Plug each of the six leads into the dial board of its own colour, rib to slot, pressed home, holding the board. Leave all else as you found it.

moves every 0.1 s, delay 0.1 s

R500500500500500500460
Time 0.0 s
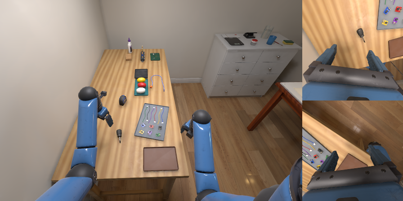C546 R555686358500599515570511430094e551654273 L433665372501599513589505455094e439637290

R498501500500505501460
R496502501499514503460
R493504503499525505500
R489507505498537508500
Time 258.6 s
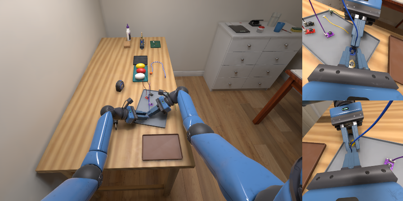C546 R495669387419552474469499595001e547622323 L493672386582550529534500406021e444637289

hold
hold
hold
R500499500
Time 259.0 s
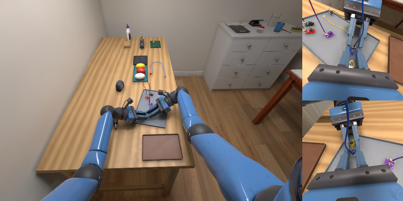C546 R495670387419552474469499595022e547623323 L493672386582550529534500406021e444637289

R500497500
R502495500
R505494501
R511492504502499499500
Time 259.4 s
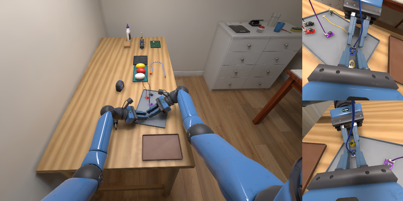C546 R496668387419552474469499595022e547623323 L493672386582550529534500406021e444637289

R517489507505497499500 L500499500
R518491510515493497500 L500496501500499500500
R516496512526488495500 L499493504
R514500513535482493500 L496491514500496500500
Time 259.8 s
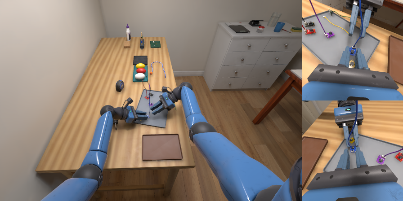C546 R502665390422557476464489593022e549622324 L492671386581550530534500406021e444637289

R513503514540477490500 L493491525500493500500
R513505515540474488500 L490496534501491500500
R513505516539472487500 L488501538501489500500
R514505517537470485500 L491506529500491501500
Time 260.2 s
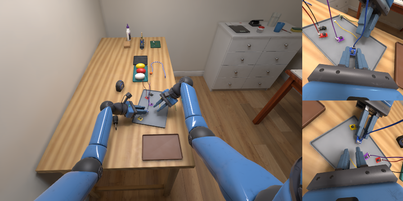C546 R508666396437577492434452557022e548626321 L490669397579550537542500409021e444632296

R514505518535469483500 L495508517500495501500
R514504518532468481500 L498507507
R515504518530467479500 L499504502500499500500
R515503520529466478500 L499502500
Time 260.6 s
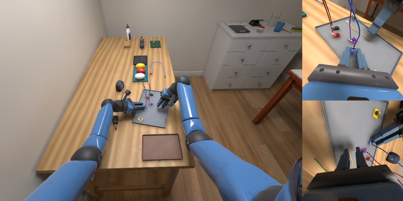C546 R515668404458590512409458492022e545629318 L487672405575550543550500413021e443625302

R515502521527465476500
R515501521524465474500
R515500522523466472500
R514499522521466470500
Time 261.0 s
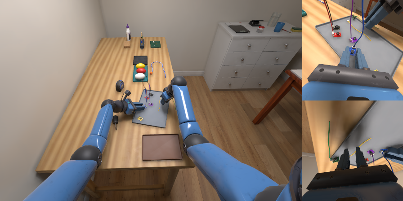C546 R521669413479592533423505437022e543631316 L487672406575550544550500414021e443625302

R513498522519466469500
R512498522517467467500
R511497521515468465500
R510496520513469464500
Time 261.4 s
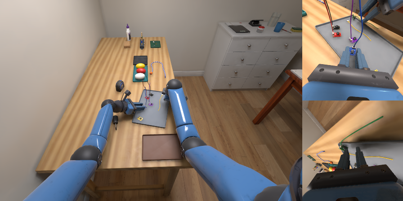C546 R528668423499584554477552418022e540632313 L487672406575550544550500414021e443625302

R508496519512472466500
R505497515509478472500
R503498509506486480500
R501499504503493490500
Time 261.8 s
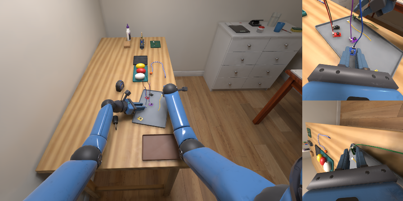C546 R531667431512571570540561431022e539633312 L487672406575550544550500414021e443625302

hold
hold
L500499500500500500510
L500499500500500500509
hold
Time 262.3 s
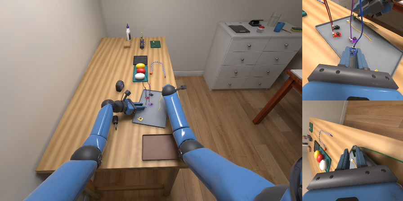C546 R531666432514568572550558436022e538634312 L487672406575550544550500414021e443625302

hold
hold
L499498499
L498495498
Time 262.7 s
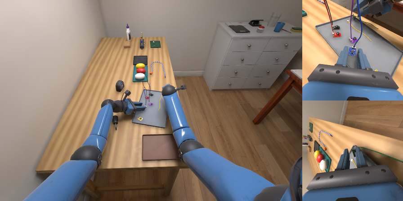C546 R531666432514568572549559436022e538634312 L487672406575550544550500414030e443625302

L493490495500501502500
L489487491501504504500
L491489486502511511500
L496492482503520519500
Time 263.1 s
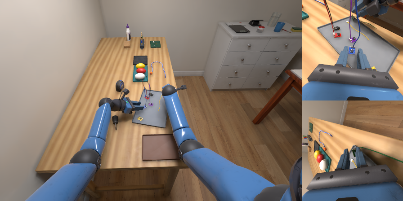C546 R531666432514568572549559436022e538634312 L484668403574552542548502412030e442628299

L500496480503528527500
L502499479503533532500
L501499477501536533500
L500500476498536532500
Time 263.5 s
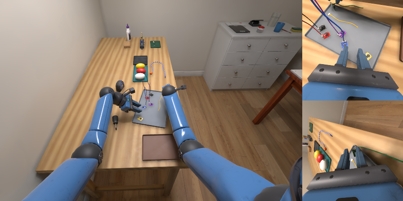C546 R531666432514568572549559436022e538634312 L483667395561577519507518402030e445623304

L499501478496533529500
L499502481495528525500
L500504487496518517500
L501506493498509508500
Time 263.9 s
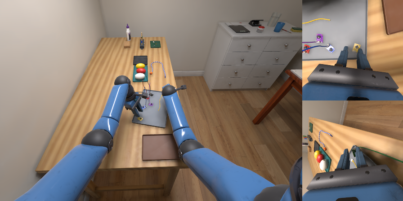C546 R531666432514568572549559436022e538634312 L482667386526596493455506411030e455612311

L501504496499504503500
hold
hold
L500500500
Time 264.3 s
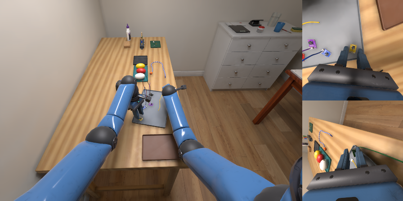C546 R531666432514568572549559436022e538634312 L483669384518598489447500415030e458610311

hold
L500501500
L501506499
L502511498
L501511498
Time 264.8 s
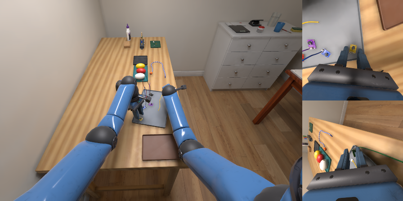C546 R531666432514568572549559436022e538634312 L483670384518598489447500415030e458610311

L500509499
L500505500
L500502499500500500470
hold
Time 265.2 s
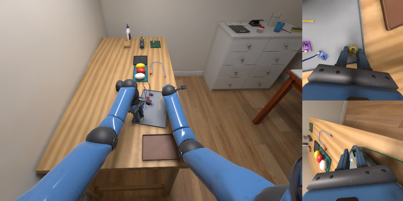C546 R531666432514568572549559436022e538634312 L483674383518598489447500415030e458610311

hold
L501500500
hold
hold
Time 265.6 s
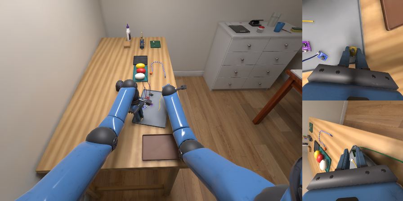C546 R531666432514568572549559436022e538634312 L483675383518598489447500415021e458610311

L500499500
L500495500500501500500
L500489499500505500500
L500483498500517500500
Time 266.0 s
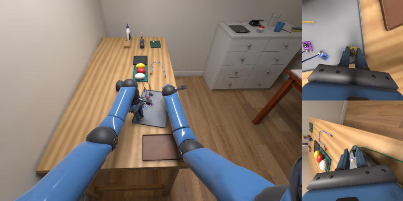C546 R531666432514568572549559436022e538634311 L483673383518598489446500416021e458610311

L501478497500530500500
L501478497500541501500
L500482497500548501500
L499486497500551500500
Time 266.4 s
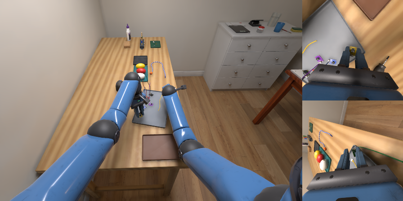C546 R531666432514568572549559436022e538634312 L484664382509598482412500453021e461604314

L499491498500552500500
L499496499500552501500
L499500501500552501500
L500506502500552500500
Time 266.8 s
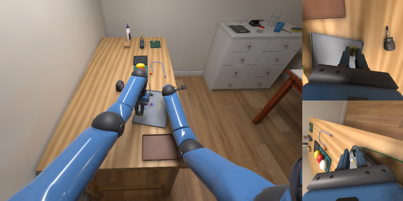C546 R531666432514568572549559436022e538634312 L483661382493598481405500530021e466596316

L501511503500552500500
L501516504500551500500
L501519505500547500500
L501521503500535500500
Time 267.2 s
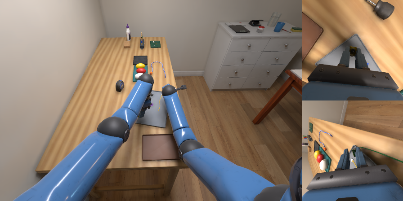C546 R531666432514568572549559436022e538634312 L483667383482598490454500589021e469600314

L502519502501523500500
L501513501501512500500
L500507500
L500502500
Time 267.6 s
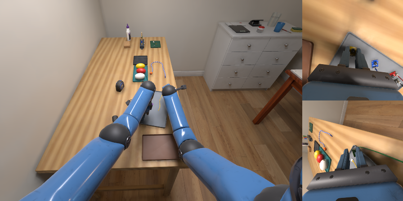C546 R531666432514568572549559436022e538634312 L484674384480598497483499598021e470605311

hold
hold
L500500500500500500510
L500500500500500500509
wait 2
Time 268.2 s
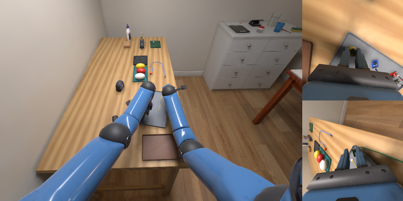C546 R531666432514568572549559436022e538634312 L484675384480598497482499598021e470604311

hold
hold
hold
hold
L500498500
